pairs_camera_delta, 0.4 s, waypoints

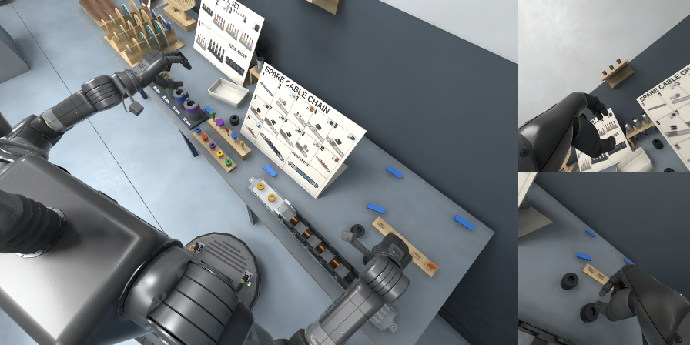R 345 227 688, 9 43 90, 77 -60 20, 2, tips 15 35 125, 16 59 126, 7 45 72, -10 40 63, -22 40 57. L -230 -296 714, 53 -12 84, -47 78 41, 41, tips 15 -19 124, 24 -75 125, 6 -74 125, -10 -40 66, -22 -39 59. Base. Camera 817, -3 -46 -88

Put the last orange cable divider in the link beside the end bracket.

R: position x=+166 y=+31 z=-7 rotation rx=-1.9 ry=-3.3 rz=+0.0 grip=-1 thumb thumb_x=+0 thumb_y=+0 thumb_z=+0 index index_x=+0 index_y=-1 index_z=+0 middle middle_x=+0 middle_y=-1 middle_z=+2 ring ring_x=+0 ring_y=+0 ring_z=+3 little little_x=+1 little_y=+0 little_z=+2 | L: position x=+1 y=+0 z=+0 grip=+1 thumb thumb_x=+0 thumb_y=+0 thumb_z=+0 middle middle_x=+0 middle_y=-1 middle_z=+0 ring ring_x=+0 ring_y=+0 ring_z=-1 little little_x=+0 little_y=+0 little_z=+0 | base forward=+0 left=+0 turn_left=+0.0
